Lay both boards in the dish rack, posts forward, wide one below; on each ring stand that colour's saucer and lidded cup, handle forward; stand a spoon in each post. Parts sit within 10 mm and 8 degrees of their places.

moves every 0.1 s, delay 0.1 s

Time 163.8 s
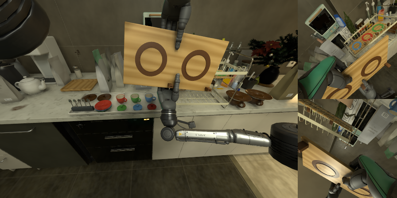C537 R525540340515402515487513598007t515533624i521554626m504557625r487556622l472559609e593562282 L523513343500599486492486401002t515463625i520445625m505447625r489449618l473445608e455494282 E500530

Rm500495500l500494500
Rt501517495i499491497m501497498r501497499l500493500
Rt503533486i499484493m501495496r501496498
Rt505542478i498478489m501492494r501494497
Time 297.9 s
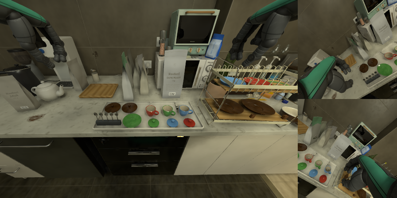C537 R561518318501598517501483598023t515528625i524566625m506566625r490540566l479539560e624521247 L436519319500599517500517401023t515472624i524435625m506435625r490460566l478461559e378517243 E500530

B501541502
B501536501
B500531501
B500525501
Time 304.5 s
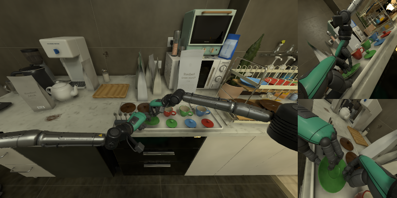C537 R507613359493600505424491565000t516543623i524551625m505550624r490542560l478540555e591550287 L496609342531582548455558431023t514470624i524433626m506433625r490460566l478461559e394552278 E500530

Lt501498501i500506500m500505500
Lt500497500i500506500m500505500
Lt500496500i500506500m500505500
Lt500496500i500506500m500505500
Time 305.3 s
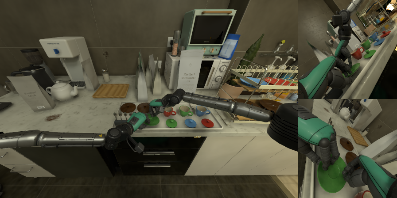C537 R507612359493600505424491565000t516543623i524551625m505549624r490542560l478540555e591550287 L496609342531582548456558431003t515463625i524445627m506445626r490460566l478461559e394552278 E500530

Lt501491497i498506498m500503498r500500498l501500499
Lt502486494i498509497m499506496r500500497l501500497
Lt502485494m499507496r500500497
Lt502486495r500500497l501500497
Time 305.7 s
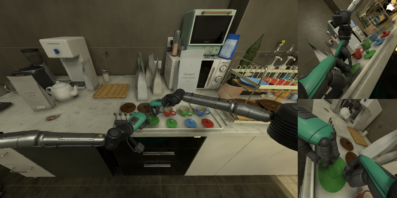C537 R507612359493600505424491565000t516543623i524551625m505549624r490542560l478540555e591550287 L496609342531582548456558431001t515462624i524447626m506445625r490460564l479461557e394552278 E500530

Lr500500497
Lr500500497l501499498
Lm500506497r500500497l500500498
hold
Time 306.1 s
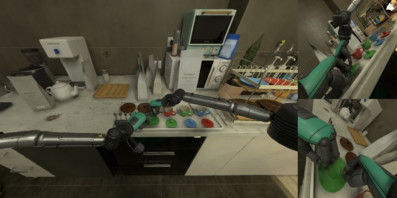C537 R507612359493600505424491565000t516543623i524551625m505549624r490542560l478540555e591550287 L496609342531582548456558431001t515462624i524447626m506446625r490460561l479460555e394552278 E500530

Lt501486495r500499497l500500498
R500499500r500500501 L500499500
R500488500t499496501i500503501m500506502l501500501 L500493500
R502475500t499487501i501512501m500514502r500500502l501499503 L500484500499500501500r499499499l500499499
R511463500t499481501i501513500m500516501r499500503l500499504 L500472500498501502500e498477502
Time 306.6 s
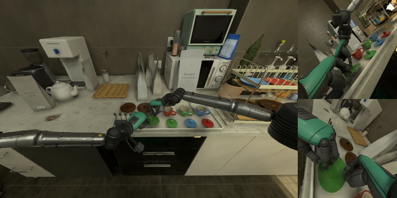C537 R507610359493600505424491565000t515541623i524553626m505553625r490542561l479540555e591549286 L496608342531582548456557431000t515462624i524447626m507446625r490459557l479460552e394552278 E500530

R521460499i500515500m500514500l500499504 L500462500497502503500e497466502
R530459499r500500502l500500502 L501452501495503504500r500499499l500499499e498456501
R533460500499501500500i499505500 L500446501492505505500e498446497
R530461503499506500500r500499501 L497442500492506506500e498439492
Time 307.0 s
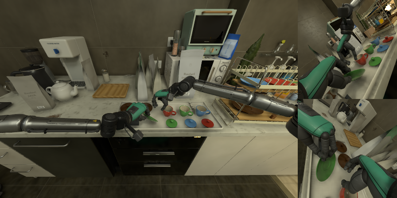C537 R516594359493600506424491565030t514524624i524569626m505569626r490542564l479539559e597544283 L496592342529586543451552430000t514460624i524447626m507445625r490458556l478459551e393540278 E500530

R522465505498511499500m501500500r500499501 L491443498492506506500e499439484
R511472507498516498500t501501501 L482446494494505505500
R503480509497518498500r500499501 L474449491495505503500e487462466
R497485509497518498500 L469452489497505503500e479481462
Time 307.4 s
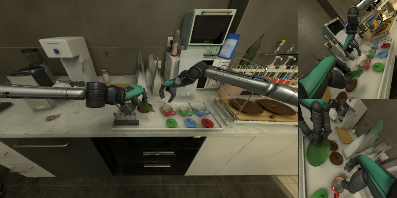C537 R523582361495600504436494577031t515524624i524570626m506570626r490541565l479539559e601537280 L491570340525591532442541430000t514460624i524447626m507445625r490458556l478459551e391517272 E500530

R496486509498518498500 L467453488497506502500e476500464
R496488508498517498500 L466455487497506502500e476509466
R497489508498516498500 L466455486497506502500
R498491506498513498500 L467455486497506503500
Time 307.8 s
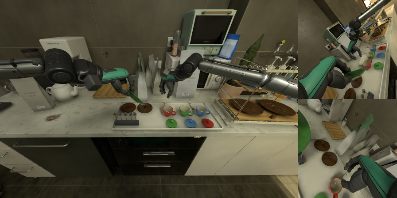C537 R522577364498600501457498590030t515524625i524570626m506570626r490540566l479539559e597533283 L478552335525593527436537433000t514460624i524447626m507445625r490458556l478459551e382514258 E500530

R499494504499509499500 L467455486497506503500
R499497502 L467456486497506503500t503488496m499507496r500499500
L466455487497506503500
L465455487497506503500
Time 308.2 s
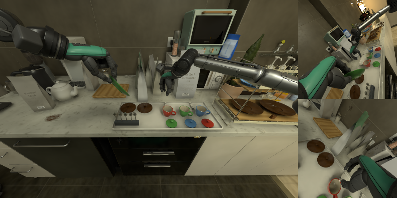C537 R522574366499600500466500594030t515525625i524570626m506570626r490540566l479539559e593530285 L465534329524594522429533438000t515460624i524447626m506445625r490458556l478459551e377518249 E500530

L465455487497506503500e499496492
L466456487497506503500e501492494
L468458488497505503500
L473465490497504502500
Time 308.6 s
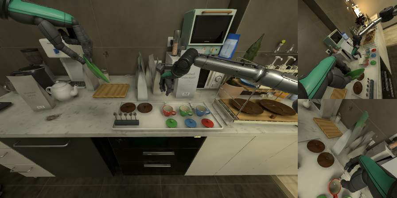C537 R522574366500600500466500594030t515525625i524570626m506570626r490540566l479539559e593530285 L451516324523596518423529443000t515460624i524447626m506446625r490457556l478459551e376517245 E500530

L480475493497503502500
L489487496e501499503
Le500502503
hold
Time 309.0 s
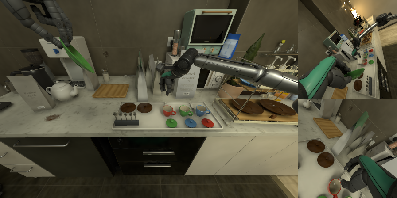C537 R522574366499600500466500594030t515525625i524570626m506570626r490540566l479539559e593530285 L444508321522597515420526446000t515460624i524447626m506446625r490457556l478459551e377515245 E500530

hold
L500499500
R493503502500499500500
R482509507500496500500
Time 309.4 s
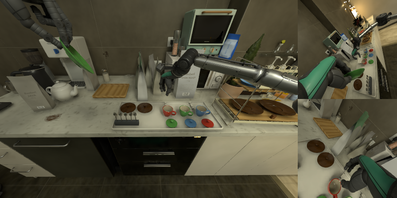C537 R521575366499600500466500594030t515525625i524570626m506570626r490540566l479539559e593531286 L444508321521597514420526445000t515460624i524447626m506446625r490457556l478459551e376516246 E500530

R468516512500492500500 L500500500
R459520516500489500500e465506518
R454523517500488500500
R454523517501488500500
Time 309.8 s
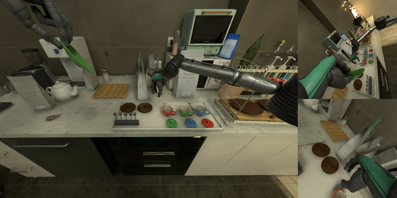C537 R509581371500600499455501590030t515525625i524570626m506570626r490540566l479539559e584533291 L444508321521597514420525445000t515460624i524447626m506446625r490457556l478459551e376516246 E500530

R460522515501490500500
R469516512501492500500
R481509508501495500500
R491504503
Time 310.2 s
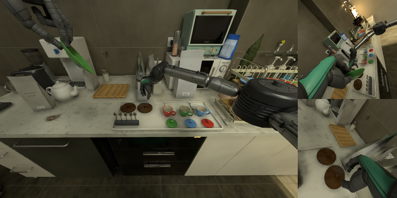C537 R494589377500600499444501583030t515525625i524570626m506570626r490540566l479539559e568538296 L444508321521597514420526445000t515460624i524447626m506446625r490457556l478459551e377516246 E500530

hold
hold
hold
hold
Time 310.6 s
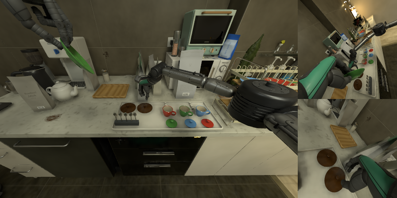C537 R493590378500600500443500582030t515525625i524570626m506570626r490540566l479539559e565539297 L444508321521597514420526445000t515460624i524447626m506446625r490457556l478459551e376516246 E500530

R499515502
R499530505
R498541505
R499539506e490516500
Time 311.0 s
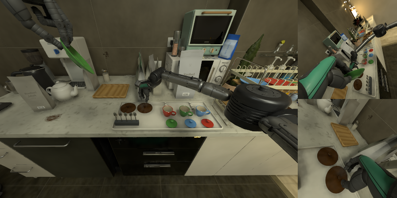C537 R492597379500600500443500582030t515525625i524570626m506570626r490540566l479539559e564542297 L444508321521597514420526445000t515460624i524447626m506446625r490457556l478459551e376516246 E500530

R499534503
R500525501
R500514500
hold
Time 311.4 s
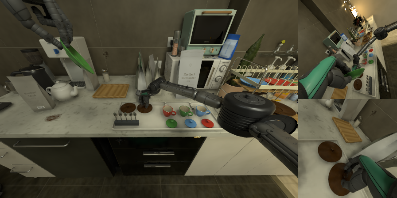C537 R492610380500600500443500582030t515525625i524570626m506570626r490540566l479539559e561548297 L444508321521597514420526445000t515460624i524447626m506446625r490457556l478459551e377516246 E500530

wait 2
Rt500506500i500494500m500494500
hold
Rt500506500i500493500m500494500
Rt500505500i500493500m500494500
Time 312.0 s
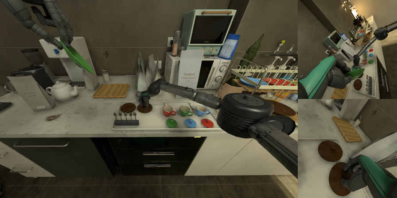C537 R492611380500600500443500582022t515529625i524565626m506565626r490540566l479539559e561549297 L444508321521597514420526445000t515460624i524447626m506446625r490457556l478459551e377516246 E500530

Rt500505500i500493500m500494500
Rt500506499i500493499m500494499
Rt500500499i500493499m500499499
Rt500509498i499496499m500495498r500500499
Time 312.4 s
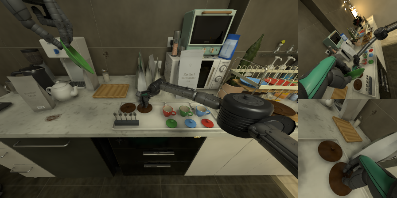C537 R492611380500600500443500582012t515532625i524558626m507560626r490540566l479539559e561549297 L444508321521597514420526445000t515460624i524447626m506446625r490457556l478459551e377516246 E500530

Rt501516495i498495498m499492497r500500497l500500498
Rt502520493i498494497m499491496l501500497
Rt501516495i499494498m499493497r500500497
Ri499493497m500492496r500500497l501501497
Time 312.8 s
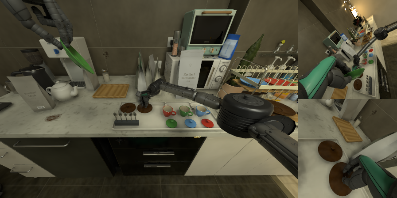C537 R492611380500600500443500582009t515534624i524557626m506559626r490540564l479539558e561549297 L444508321521597514420526445000t515460624i524447626m506446625r490457556l478459551e376516246 E500530

Rr500500497
Rr500500497l500500498
Rt501516495r500501497l500500498
Rl500500498
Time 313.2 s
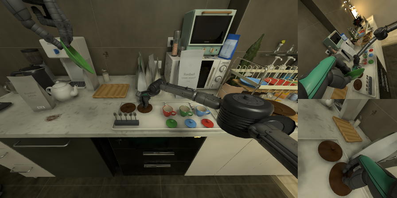C537 R492611380500600500443500582009t516534625i524556625m506559626r490540560l479540554e561549297 L444508321521597514420526445000t515460624i524447626m506446625r490457556l478459551e377516246 E500530

Rr500501498l500501498 Lt503489496i498508497
R500497499t501517494m499491496r500501498
R500484499l500501499
R501469499i498493497r500501499l500501499
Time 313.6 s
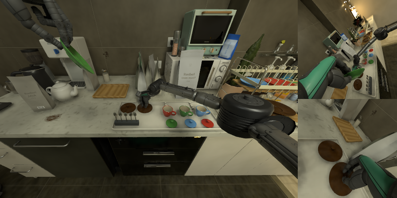C537 R492611380500600500443500582009t516534624i524556625m506559626r490541557l478540552e561549297 L444508321521597514420526445000t515460624i524447626m506446625r490457556l478459551e377516246 E500530

R503456498500501500500t501518493i498492497m500490495r499501499
R507453494500502500500t501519493m500489495r499501499
R515453486501504500500r500501499e529474496
R524456479502506501500e540473492
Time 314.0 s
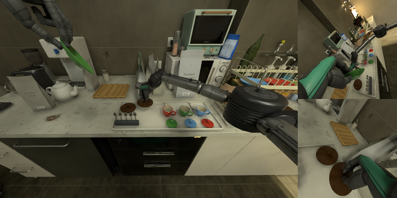C537 R493596379500600500444500583008t516535624i525556625m506560626r490542556l478541551e565542297 L444508321521597514420526445000t515460624i524447626m506446625r490457556l478459551e377516246 E500530

R531460473502507501500
R534461471502508501500
R534463469501508500500
R534462470501508500500
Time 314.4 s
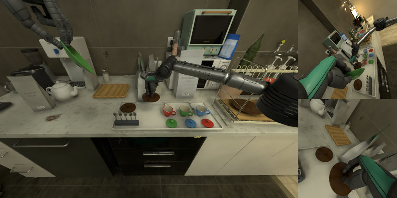C537 R504579369499600504452496588008t516535624i525556625m506560626r490543556l478541551e582533292 L444508321521597514420526445000t515460624i524447626m506446625r490457556l478459551e376516246 E500530

R533462470501508500500
R533462470502509501500e532483476
R534462470502509501500e531484474
R534462470501508501500e529486472
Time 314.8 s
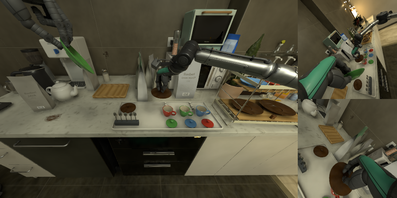C537 R519562356498600508465492593008t516535624i525556625m506560626r490543556l478541551e600525279 L444508321521597514420526445000t515460624i524447626m506446625r490457556l478459551e376516246 E500530

R534462470501508500500
R534461471501508500500
R534462470501508500500
R533462470502508501500
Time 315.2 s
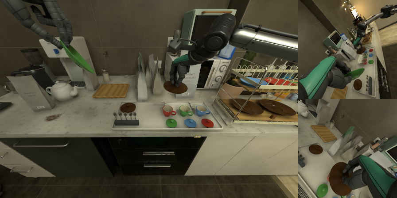C537 R532547344499599510475490596008t516535624i525556625m506560626r490543556l478541551e610521268 L444508321521597514420526445000t515460624i524447626m506446625r490457556l478459551e376516246 E500530

R533462470502508501500
R534462470502508501500
R534462471501508500500
R533462471501508500500
